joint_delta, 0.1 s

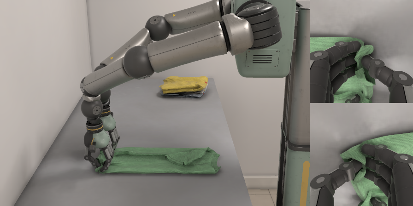R joints 80 0 -127 47 -54 20 -33, 611 -59 19, -5 6 -100, -100 1 5, 1, tips 0 -8 142, 23 9 145, 0 11 145, -23 8 145. L joints 75 6 -111 49 -62 7 -43, 603 74 19, -4 -7 -100, 100 1 -4, 5, tips 0 9 142, 23 -10 145, 0 -14 145, -23 -11 145. Torso joints 837. Base. Camera 196 1463 763, 13 -93 -33, -99 -13 -3

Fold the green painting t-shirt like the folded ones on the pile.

R499501500502501498501499t500505498i500498499m500495498r500499499 L498502500504502497502495t500494498i500503500m500506499r500503499 B500500500
